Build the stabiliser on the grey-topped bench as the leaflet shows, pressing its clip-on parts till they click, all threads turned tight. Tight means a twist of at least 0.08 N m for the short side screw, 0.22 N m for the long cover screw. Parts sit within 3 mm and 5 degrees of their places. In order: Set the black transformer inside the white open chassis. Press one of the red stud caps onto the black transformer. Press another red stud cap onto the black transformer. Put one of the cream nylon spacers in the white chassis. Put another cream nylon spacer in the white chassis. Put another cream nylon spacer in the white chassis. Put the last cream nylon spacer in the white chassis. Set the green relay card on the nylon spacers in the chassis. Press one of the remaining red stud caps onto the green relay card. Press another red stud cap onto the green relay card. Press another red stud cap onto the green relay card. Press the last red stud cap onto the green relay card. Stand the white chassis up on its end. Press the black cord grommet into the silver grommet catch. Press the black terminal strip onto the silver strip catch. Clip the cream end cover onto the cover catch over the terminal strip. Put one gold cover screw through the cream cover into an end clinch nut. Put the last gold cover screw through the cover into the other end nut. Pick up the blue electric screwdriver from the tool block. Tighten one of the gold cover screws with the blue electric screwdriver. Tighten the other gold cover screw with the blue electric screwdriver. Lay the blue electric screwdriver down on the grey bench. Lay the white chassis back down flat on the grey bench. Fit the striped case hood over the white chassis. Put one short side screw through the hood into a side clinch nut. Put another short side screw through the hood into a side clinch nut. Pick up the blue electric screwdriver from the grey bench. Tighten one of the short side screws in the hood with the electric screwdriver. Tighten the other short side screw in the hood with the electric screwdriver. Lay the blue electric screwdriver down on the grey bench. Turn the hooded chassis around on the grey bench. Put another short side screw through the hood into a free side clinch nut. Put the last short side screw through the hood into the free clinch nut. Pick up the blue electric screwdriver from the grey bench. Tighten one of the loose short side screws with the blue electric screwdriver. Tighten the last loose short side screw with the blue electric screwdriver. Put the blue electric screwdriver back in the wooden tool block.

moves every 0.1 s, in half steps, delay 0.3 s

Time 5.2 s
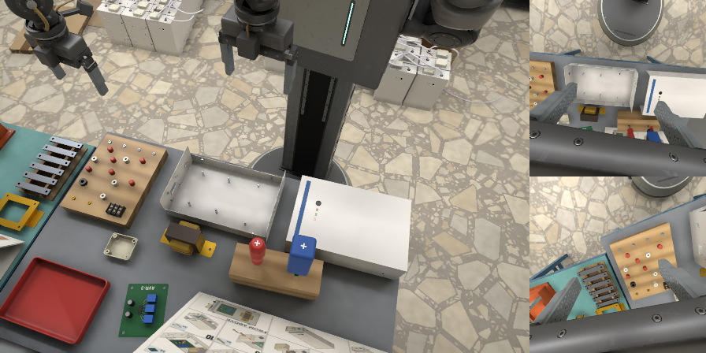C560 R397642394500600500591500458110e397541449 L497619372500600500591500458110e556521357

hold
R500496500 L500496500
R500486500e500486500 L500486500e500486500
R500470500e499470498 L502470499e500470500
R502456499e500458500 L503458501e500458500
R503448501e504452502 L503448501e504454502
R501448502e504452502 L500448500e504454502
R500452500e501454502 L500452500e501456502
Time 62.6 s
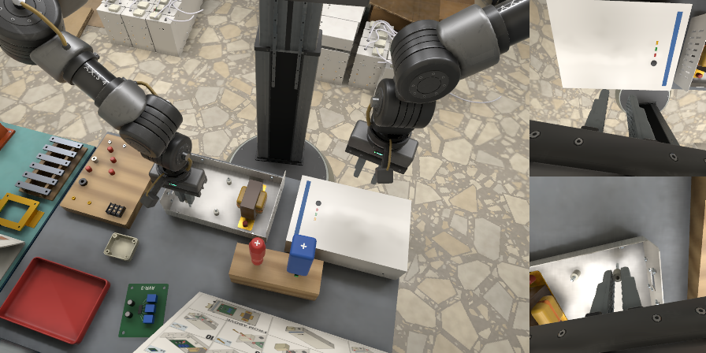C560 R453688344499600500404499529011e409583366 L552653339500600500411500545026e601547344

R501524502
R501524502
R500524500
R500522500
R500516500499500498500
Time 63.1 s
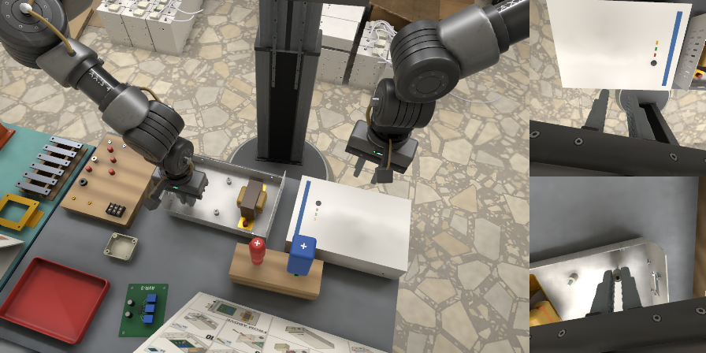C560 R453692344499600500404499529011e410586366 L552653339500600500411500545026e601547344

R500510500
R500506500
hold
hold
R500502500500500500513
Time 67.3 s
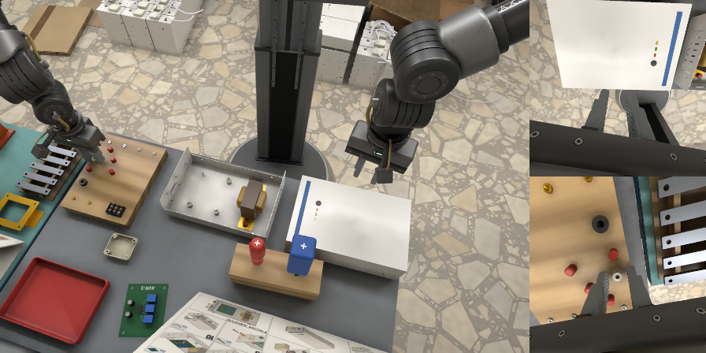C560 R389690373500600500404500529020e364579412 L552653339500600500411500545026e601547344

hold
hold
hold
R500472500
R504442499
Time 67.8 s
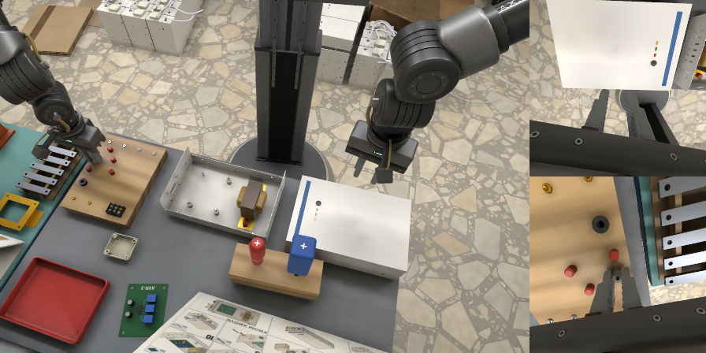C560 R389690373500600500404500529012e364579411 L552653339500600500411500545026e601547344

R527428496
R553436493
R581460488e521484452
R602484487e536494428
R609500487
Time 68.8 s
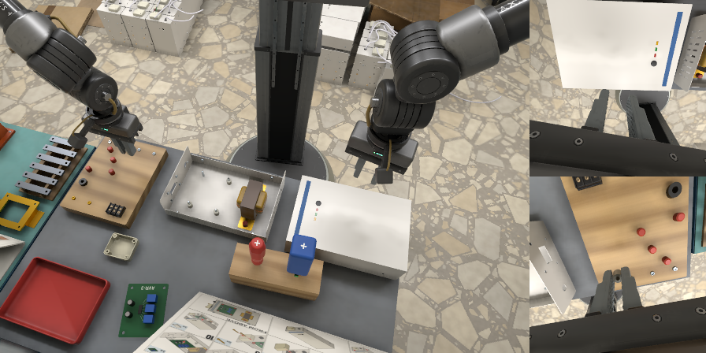C560 R419675370500600500404500529012e372574396 L552653339500600500411500545026e601547344

R609500487e593506423
R606504486
R587528489
R563554493
R532562498
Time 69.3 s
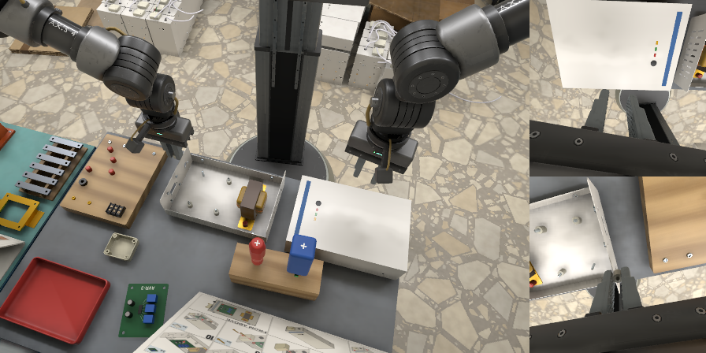C560 R448675367500600500404500529012e393577375 L552653339500600500411500545026e601546344

R509554499
R498532501
hold
hold
hold
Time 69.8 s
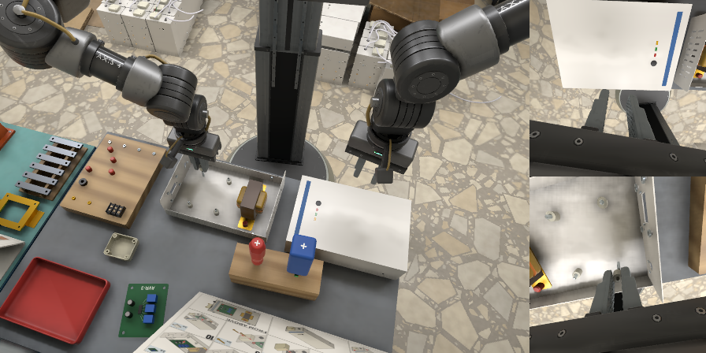C560 R460688366500600500404500529012e407588369 L552653339500600500411500545026e601546344

hold
R499500498
R499506498
R499516498
R500522500
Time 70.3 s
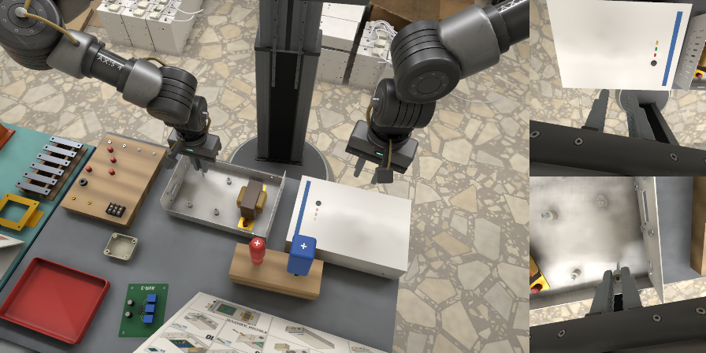C560 R460688366500600500404500529012e407589369 L552653339500600500411500545026e601546344

R500524500
R500524500
R500524500
R500520500
R500514500
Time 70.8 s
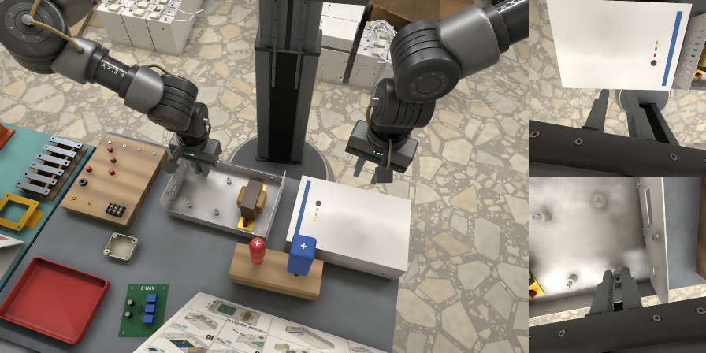C560 R459693366500600500404500529012e407592370 L552653339500600500411500545026e601546344

R500508500
hold
hold
hold
R500502500500500500512
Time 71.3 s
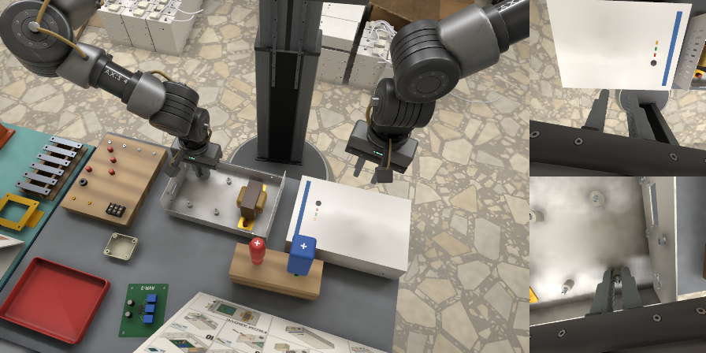C560 R459696366500600500404500529012e408595370 L552653339500600500411500545026e601546344

R500500500
hold
R500498500
hold
hold
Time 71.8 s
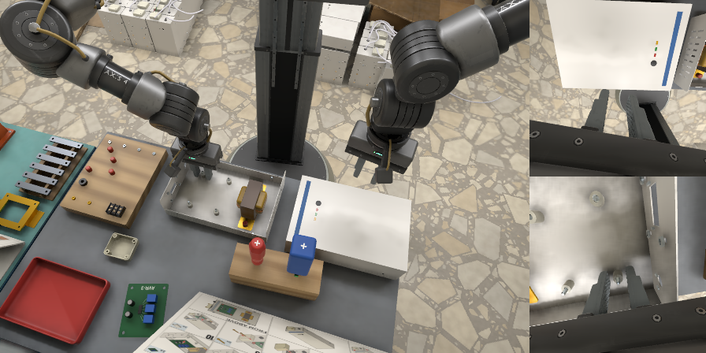C560 R460697366500600500404500529024e408595370 L552653339500600500411500545026e601547344

hold
hold
R500474500
R499448498500500500510e497456488
R498430489498498501500e497442485
R493430476497496502500
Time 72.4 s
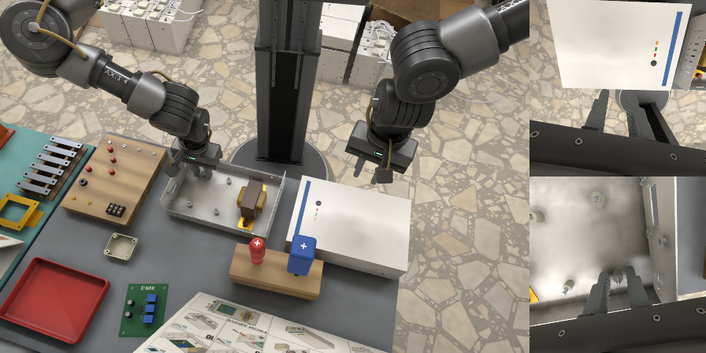C560 R459696366500600500404500529024e408595370 L552653339500600500411500545026e601546344

R484454441491494501500
R476484408487492502500
R469498390482490502500
R468500389481488503500
R469500390481488503500e505492497
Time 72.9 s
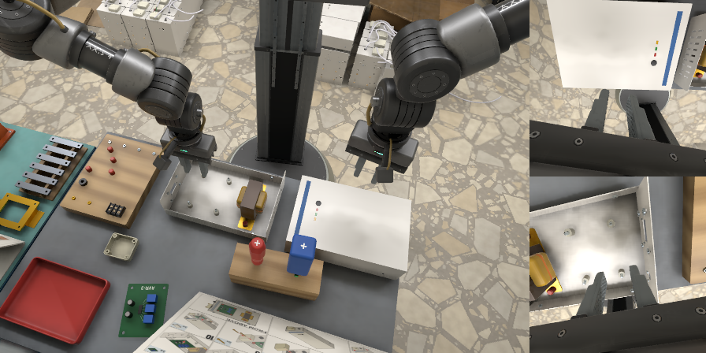C560 R457681357499600495403501526034e406583368 L552653339500600500411500545026e601547344

R469500390481488503500e507492496
R469500390481488503500e507494496
R471500389481488503500
R471500389481490503500
R468500389479490502500
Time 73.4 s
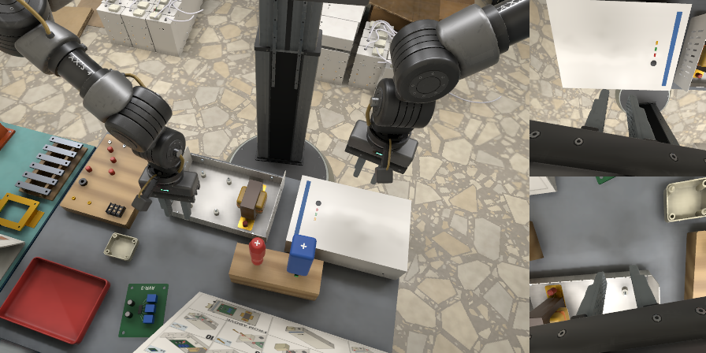C560 R450681328498598479401501516034e406580368 L552653339500600500411500545026e601546344

R469500390479488502500
R472500394481488503500
R477510409483490504500
R482522427485492503500
R487534453
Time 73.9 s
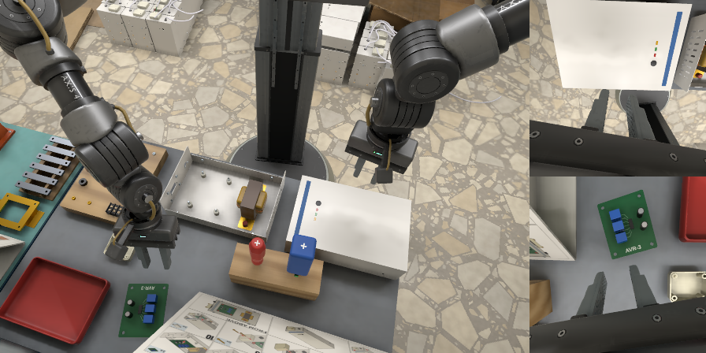C560 R442681298499593463400501505034e410582366 L552653339500600500411500545026e601547344

R494540480496498501500
R499528496
hold
hold
hold
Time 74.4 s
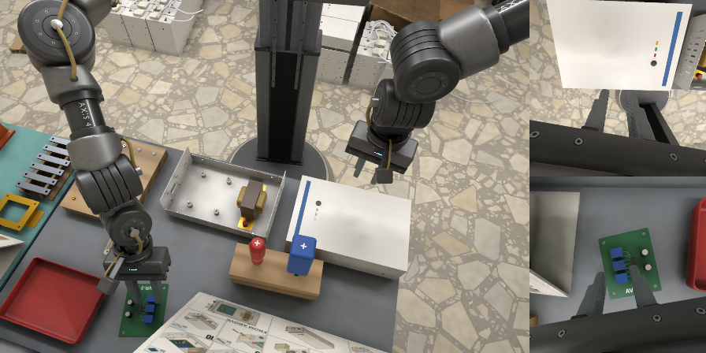C560 R439688285500590456400500500034e419590364 L552653339500600500411500545026e601547344

R498516494
R497528485497500499500
R499532484
R498526487
R500514493
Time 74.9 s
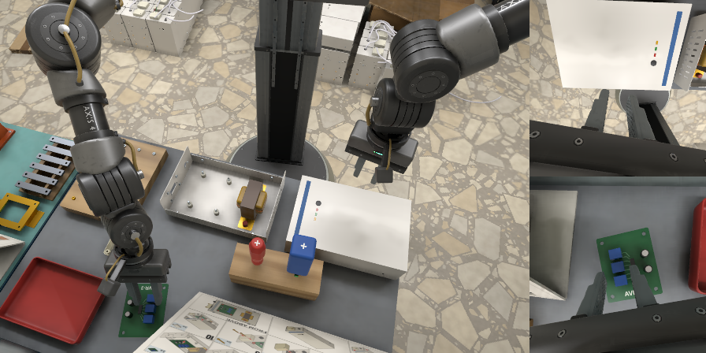C560 R439691284500589455400500500034e421592364 L552653339500600500411500545026e601547344

R499504498
hold
R501500502500500500466
R500500500
hold
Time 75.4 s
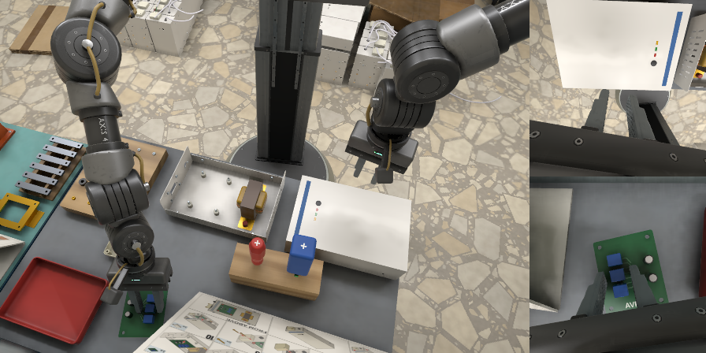C560 R438695282500589454400500500034e426598364 L552653339500600500411500545026e601547344

R500502500
hold
hold
R500474500
R504448507500502500500
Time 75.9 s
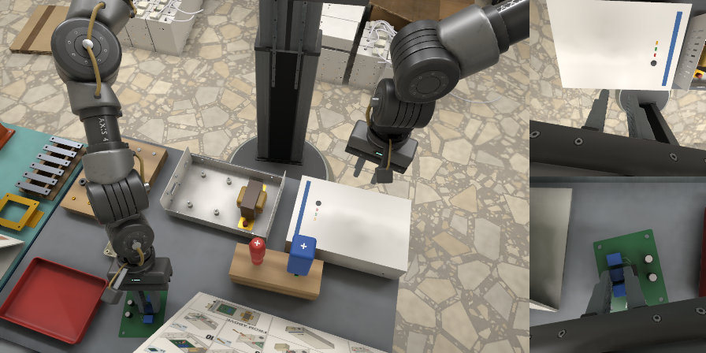C560 R438695282500589454400500500018e426598364 L552653339500600500411500545026e601547344

R516442535500506500500e443436502
R531458571500508500500e440446507
R540472591500510500500
R543482596500510500500
R543488596500510500500
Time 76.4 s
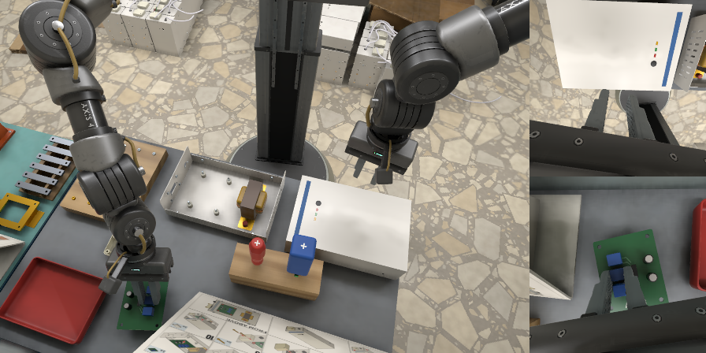C560 R441687287498589454400500503018e420590364 L552653339500600500411500545026e601547344

R544490598502512499500
R544490598502512499500
R547488598500512500500e509502496
R546488597500512500500e522502490
R546490600500512500500e536506485
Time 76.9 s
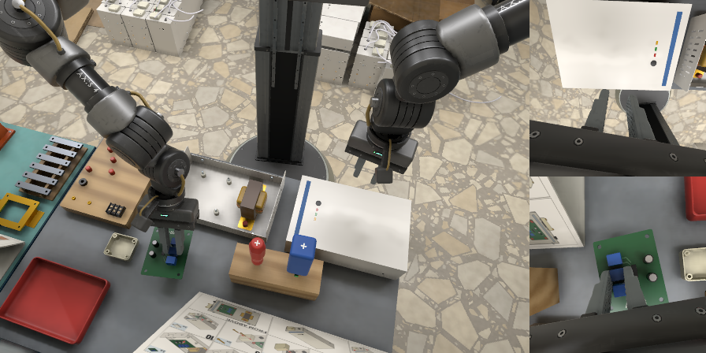C560 R451682312494589454401500513018e409585367 L552653339500600500411500545026e601547344

R546492600503512501500e550510481
R546492597503512501500e573502472
R544502591500512500500e595490465
R535516577498510501500e604490468
R521532549501506502500e572508485
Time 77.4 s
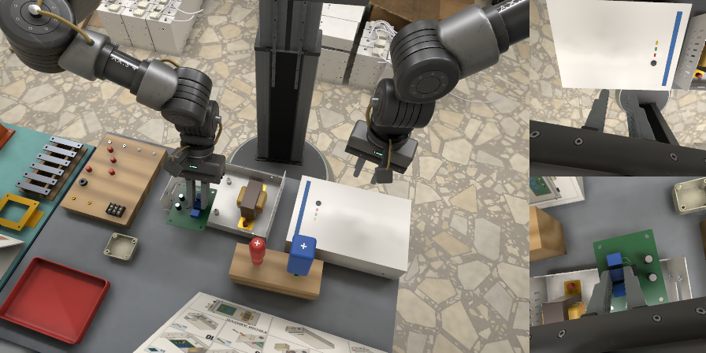C560 R463679338490589455403501523018e415586365 L552653339500600500411500545026e601547344

R507542517
R499532503
hold
hold
hold
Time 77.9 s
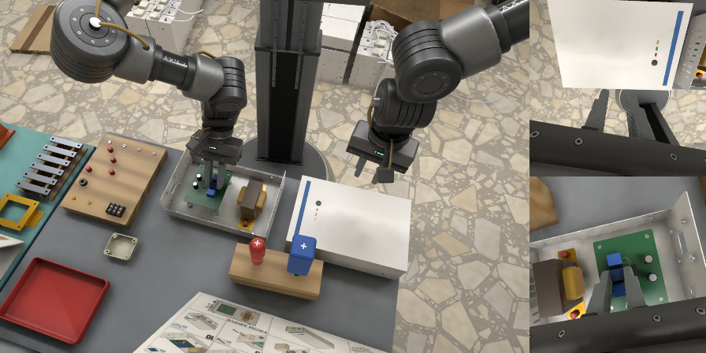C560 R469685351487589456404500528018e433587360 L552653339500600500411500545026e601547344

hold
hold
R500506500
R499512498
R500510500
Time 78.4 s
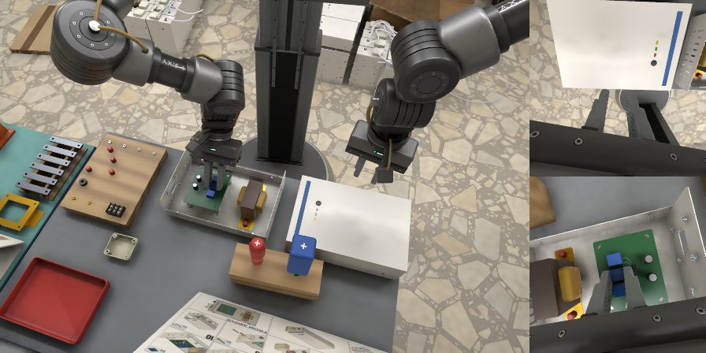C560 R469686351487589456404500528018e432588360 L552653339500600500411500545026e601546344

hold
hold
hold
R498504501
R498510501498502501500
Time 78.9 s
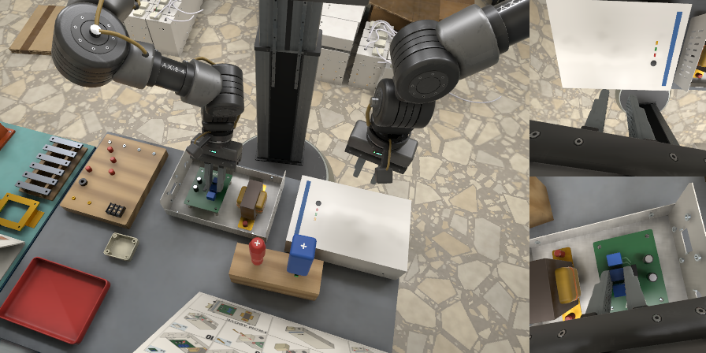C560 R469688351487589456404500528018e432590360 L552653339500600500411500545026e601547344

R498514501
R501514502
R500510500
R500508500
hold
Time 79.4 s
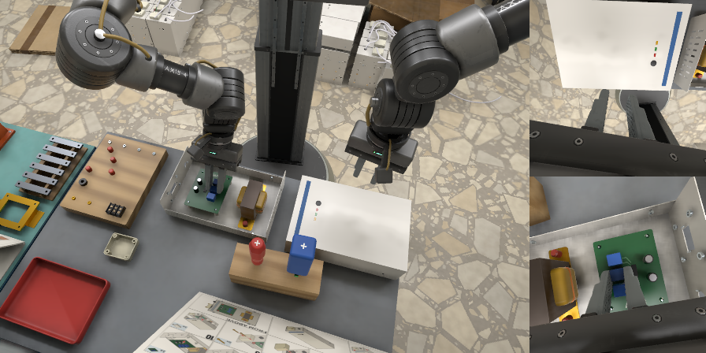C560 R468690351486588455404500529018e433591361 L552653339500600500411500545026e601547344

hold
R500500500500500500511
hold
R502498499
hold
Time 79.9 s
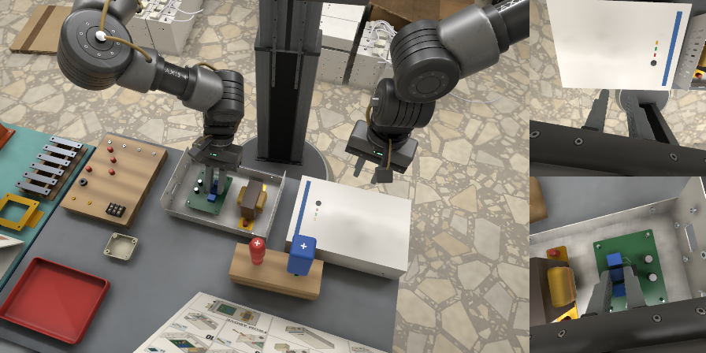C560 R469691351487589456404500529018e432593361 L552653339500600500411500545026e601547344

R500498500
hold
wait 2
R502474511
R505444521e531448481
R495420525502500499500e536406475
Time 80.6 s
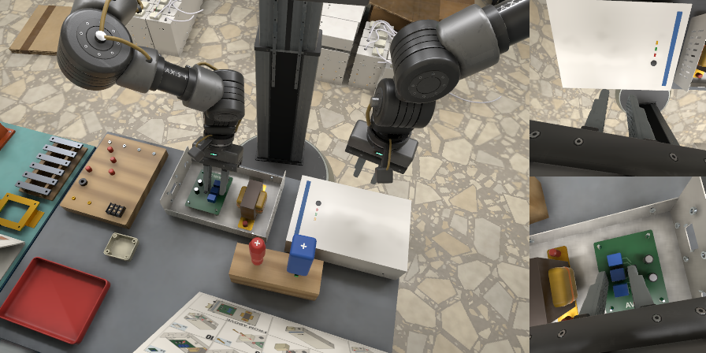C560 R469691351487589456404500529029e432592361 L552653339500600500411500545026e601547344

R476414526504500499500e507398481
R439442524513500498500
R404476519521500495500e340470538
R383498516523500492500
R380502516522500493500
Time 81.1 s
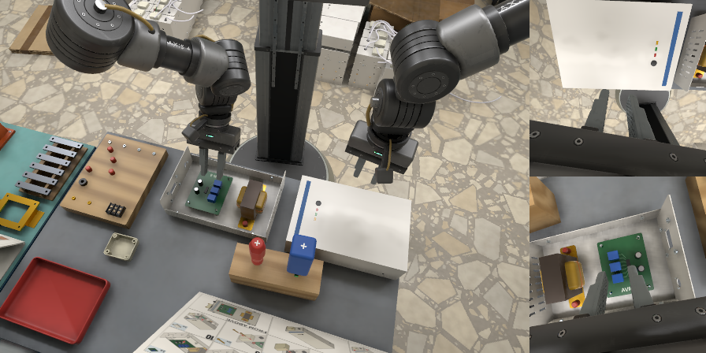C560 R467676356487589456404501529029e437577357 L552653339500600500411500545026e601547344

R386502517522500493500
R392500515522500493500
R392498515522500493500
R389500515522500493500
R389502515522500493500
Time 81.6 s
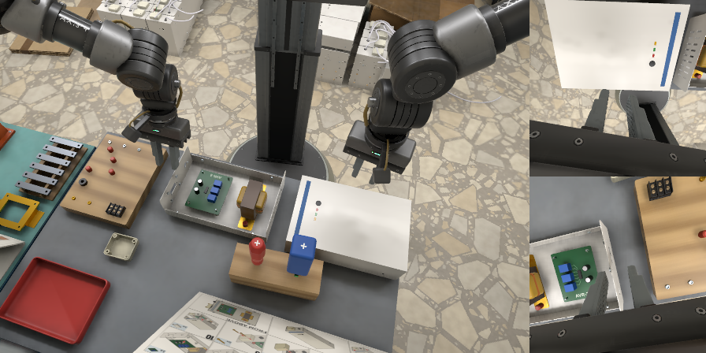C560 R439674360492596475404500529029e394572374 L551653339500600500411500545026e601547344

R394508514520500494500e447508575
R417522513517498496500e465524552
R443536509512500497500e485522525
R469544504507500500500e499522503
R487542499503500501500
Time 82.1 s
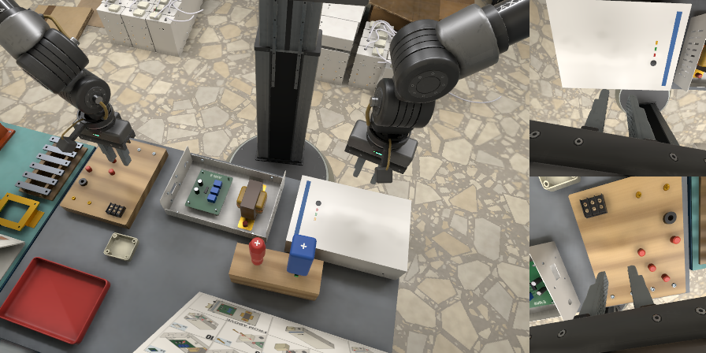C560 R410674363499600494404500529029e371570397 L551653339500600500411500545026e601546344

R497530502
hold
hold
hold
hold
